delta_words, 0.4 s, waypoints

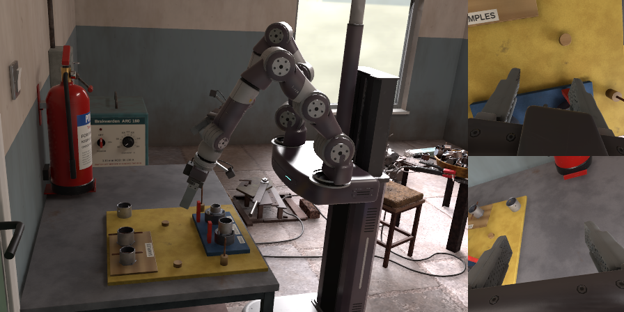R -105 528 1784, -75 52 -40, -36 17 92, 94. L -109 631 1405, -36 93 7, 10 -3 99, 65. Base. Camera 760, 2 33 95, 100 -5 0

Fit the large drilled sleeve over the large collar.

R right 0 tipaway 0 L left 87 up 2 away 48 tipnear 1 ccw 7 tipleft 3 B500500500
